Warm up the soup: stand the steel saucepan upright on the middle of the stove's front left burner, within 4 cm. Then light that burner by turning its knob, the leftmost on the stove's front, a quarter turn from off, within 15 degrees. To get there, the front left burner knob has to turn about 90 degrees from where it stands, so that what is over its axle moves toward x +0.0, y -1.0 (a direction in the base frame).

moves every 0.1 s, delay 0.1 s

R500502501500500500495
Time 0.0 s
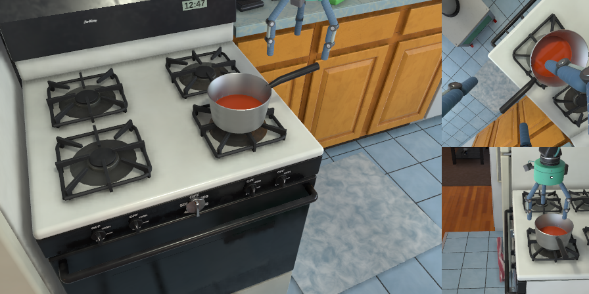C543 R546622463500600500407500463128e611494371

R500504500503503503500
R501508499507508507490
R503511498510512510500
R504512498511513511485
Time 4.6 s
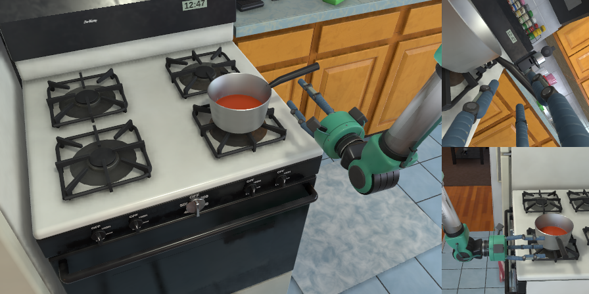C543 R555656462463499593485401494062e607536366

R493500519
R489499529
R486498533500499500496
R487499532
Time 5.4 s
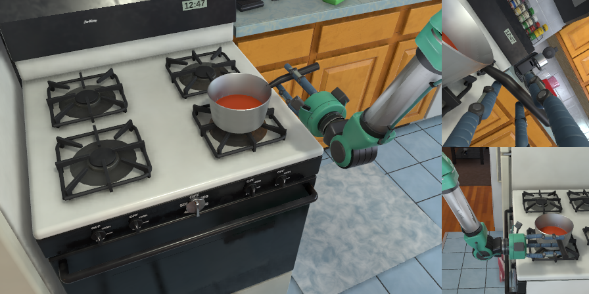C543 R547654481463499593486401494052e605539374

R498501504
hold
R500502501500499500460
R500502501500499500460
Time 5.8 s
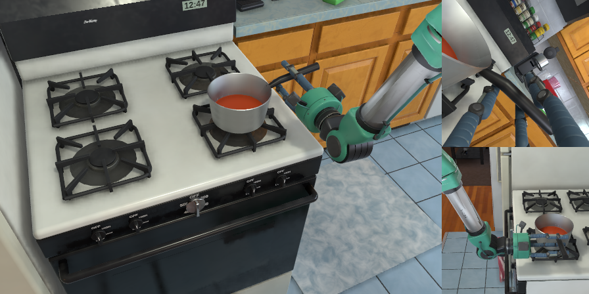C543 R546654483463500593485401494052e605539375

R500502501500500500460
hold
hold
R500501501500500500460
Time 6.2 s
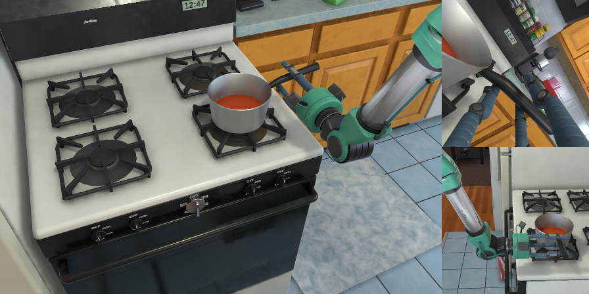C543 R546654483462500593485401494046e605539375

R500500501500500500490
R499500502500500501490
R500500502500500501490
hold
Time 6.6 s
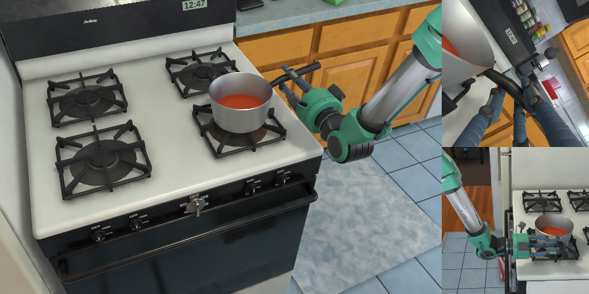C543 R546654483462500593484401494031e605539375

hold
R499501501
hold
hold
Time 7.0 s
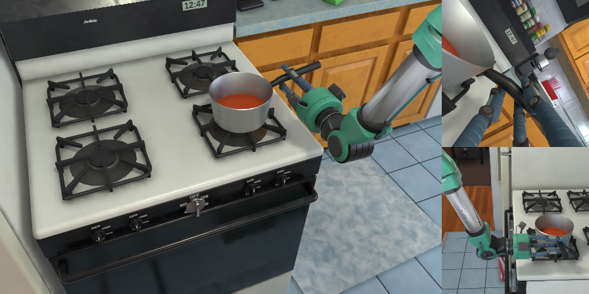C543 R546654483462500592484401494031e605539375

hold
R499490501e508489487
R499479501e512483481
R500472501
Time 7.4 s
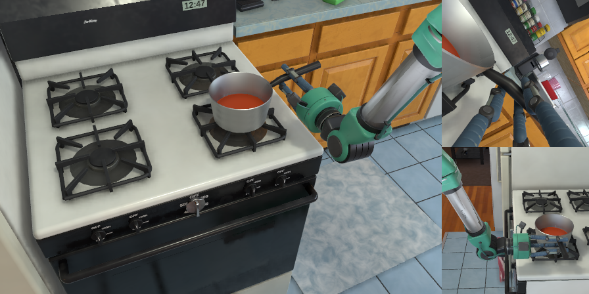C543 R546653483462500593483402493031e605538374

R500475501498500505500
R500485502
hold
hold
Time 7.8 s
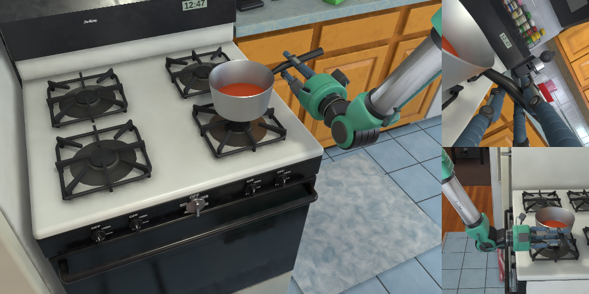C543 R546643483462500592484402494031e610532369

R490500498
R479500493
R466500488
R459501484
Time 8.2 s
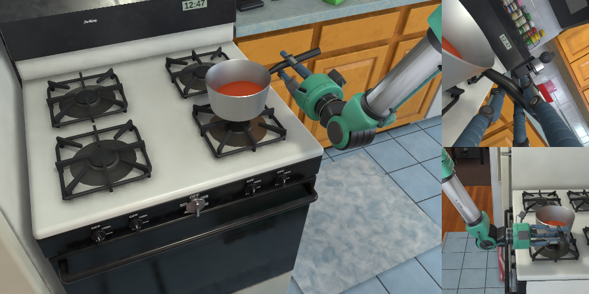C543 R542643482462500593484402493031e607532368

R452500482
R447500481
R445500480
R445500479
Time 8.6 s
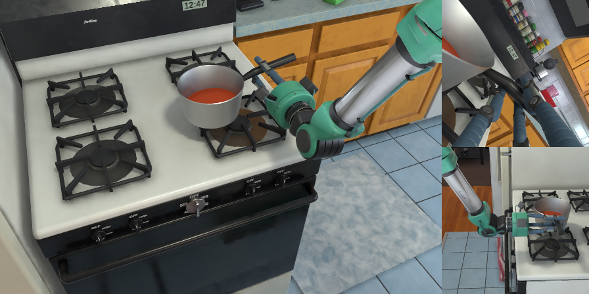C543 R524644474463500593483402493031e597534365

R446500480
R446500480
R446500480
R446501479
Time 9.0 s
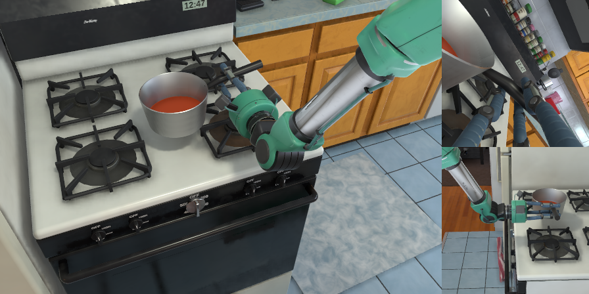C543 R501644465463500593483402493031e585537361

R446499480
R447500480
R447500480
R449502481
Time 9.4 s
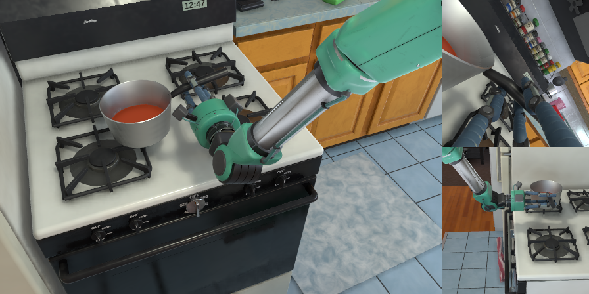C543 R480644456463500593483402493031e573541357

R457506484
R467512488
R478518492
R486520495
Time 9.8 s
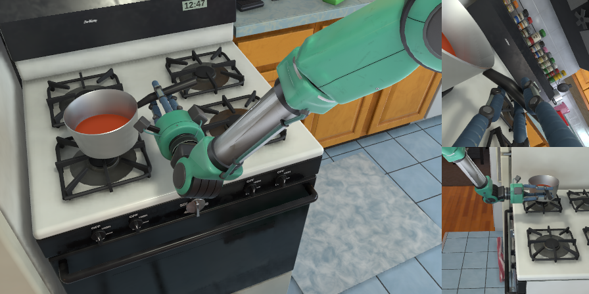C543 R462646449463500593484402493031e563548354

R493519498
R497516500
R499509501
R500504501
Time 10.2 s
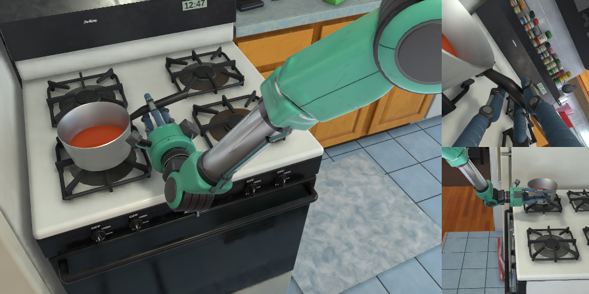C543 R458654447462500593484402493031e558554354

hold
R500501501499500502500
R500502501500500500527
hold
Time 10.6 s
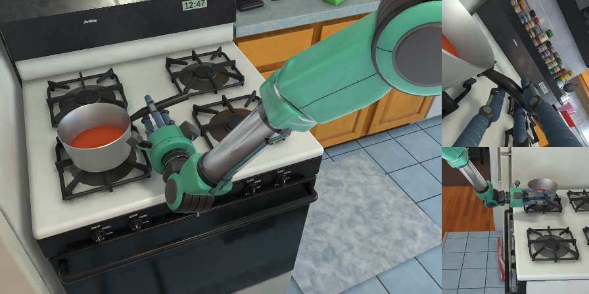C543 R458655447462500593485401494031e558554354

hold
hold
hold
hold
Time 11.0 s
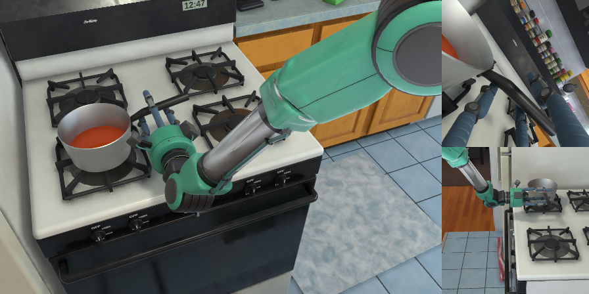C543 R458654447462500593485401494058e558554354

hold
hold
R503503491
R508504479
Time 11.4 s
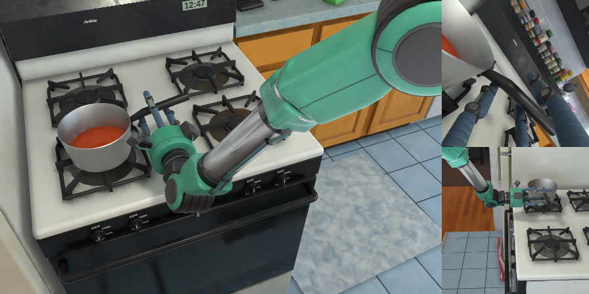C543 R458655447462500593485401494058e558554354

R513504465
R516505458
R515506452501500498500
R513506449502501496497
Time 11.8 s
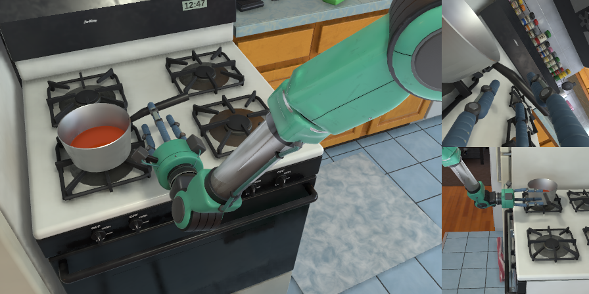C543 R463656434462500592485401494058e560551347

R513507448502501495500
R512506448502501495500e504494467
R511508448502501495500e504497467
R508510448502501495500
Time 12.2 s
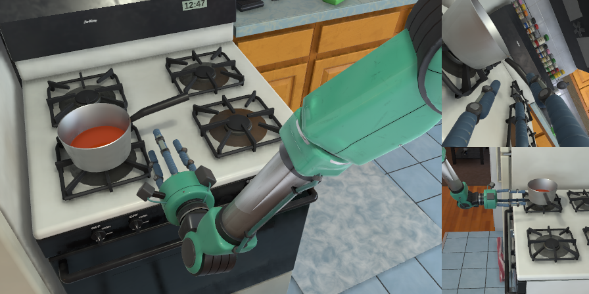C543 R469657413462500592479403491055e561549336

R503514449502501495500
R497519451502500495500
R488527455502500495500
R482531460502500495497
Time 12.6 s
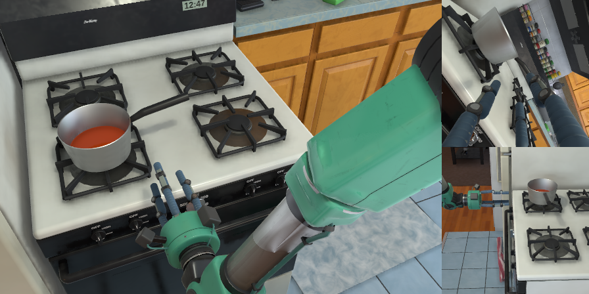C543 R471663391462500593472405489055e559551324

R475536468502501495500
R470538474502500495500
R466539479502499494500
R465540483501499494497
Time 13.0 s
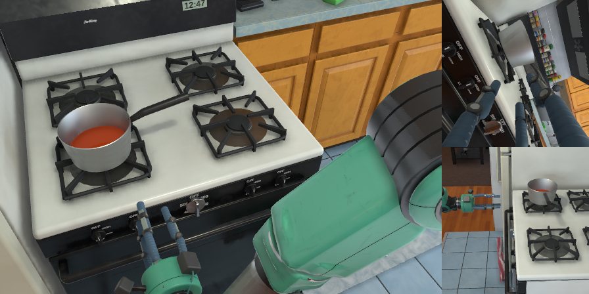C543 R461676377464499593465407486054e549565314

R464539486501499495500
R463540487501499495500
R464539489501498495500
R466535491501498495500
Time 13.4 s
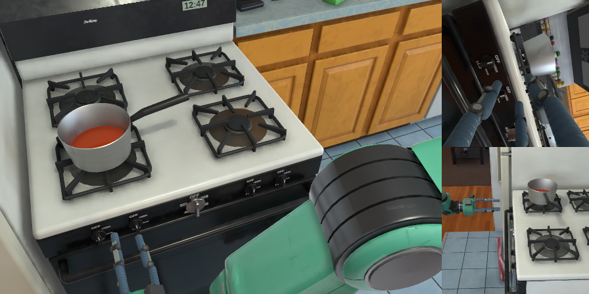C543 R447692370464499593458411483051e538583310

R473528497
R480518502500498498500
R489509503
hold
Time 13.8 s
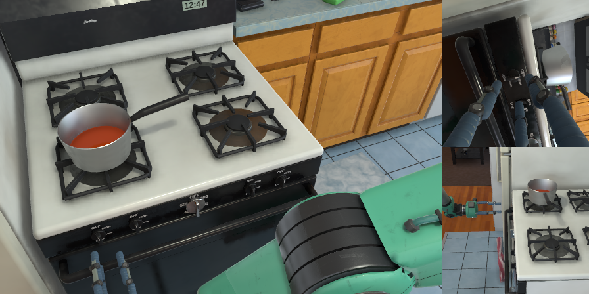C543 R436703367464499593454413482051e531597308

hold
hold
R496502511500500499495
R492501521500500500490
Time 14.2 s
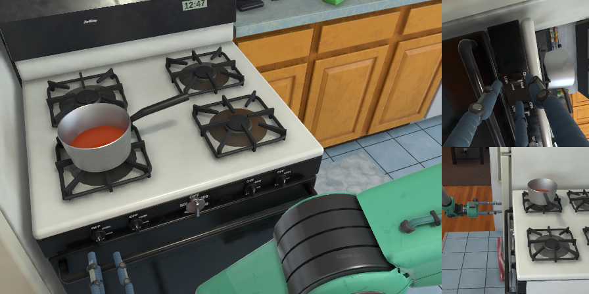C543 R435704367463500593454413481051e531597309

R490501527500500500500
R490501526500500500491
R491502523
R493503520
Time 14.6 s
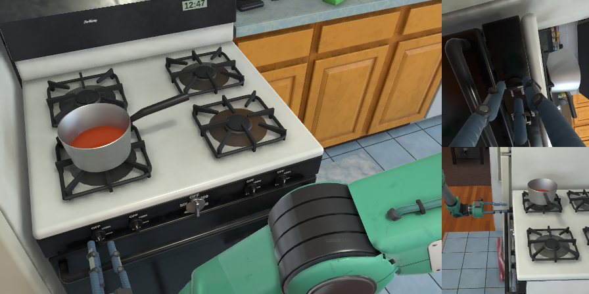C543 R431703376463500593454413481036e529599314

R496501511
hold
hold
R500501500500500500464
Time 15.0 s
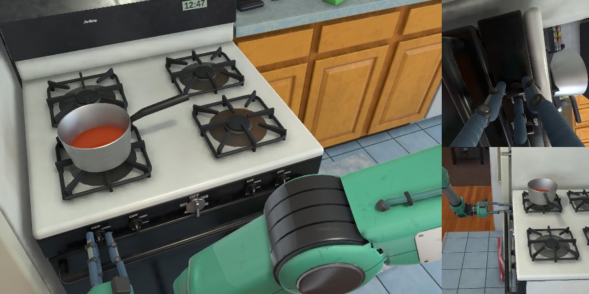C543 R429704382463500593454413481036e528600317

hold
hold
hold
hold
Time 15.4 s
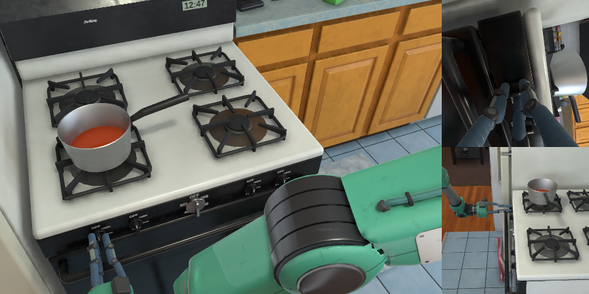C543 R429704381463500593454413481017e528600317

hold
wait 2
R499501501495500512500
R500501501490500525500
R500500501486500537500
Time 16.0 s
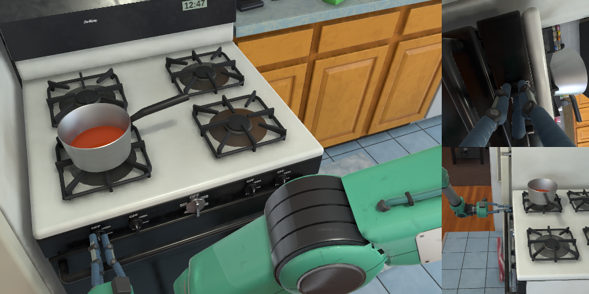C543 R429704381463500593459411483017e529600317

R500500501483500544500
R500500501482500547500
R501500501482499548500
R501500502481499549500
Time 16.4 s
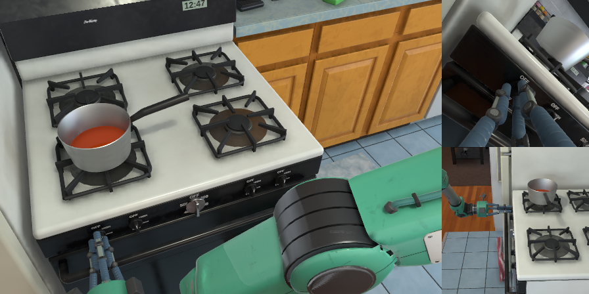C543 R429703381463500593516401506016e532601317

R501501501482500548500
R500501501484500541500
R500501501488500532500
R500501501493500518500
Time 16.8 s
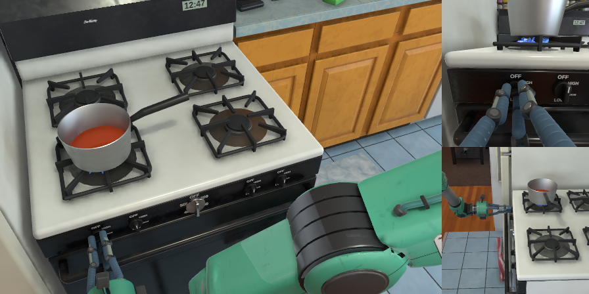C543 R430703382463500593571436528016e536603318

hold
hold
hold
R499501501500500500519
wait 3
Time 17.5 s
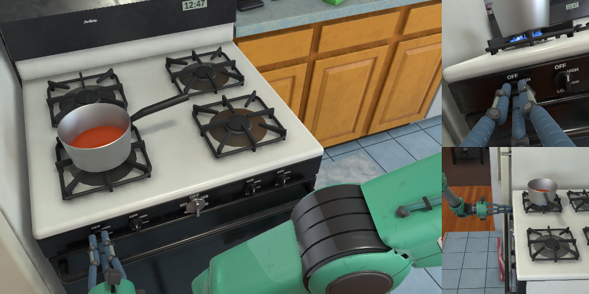C543 R430703382463500593580450532016e537604318

hold
hold
hold
hold
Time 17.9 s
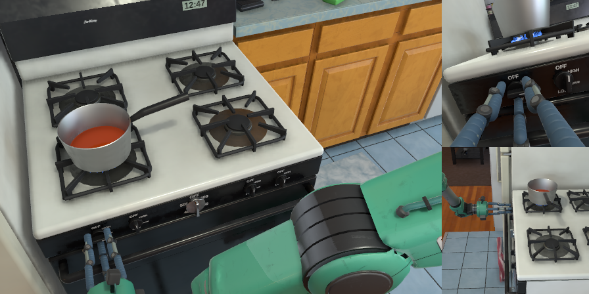C543 R430702382463500593580450532036e537604318

R502502496500500500505
R505502487
R509502476500500500515
R513501466
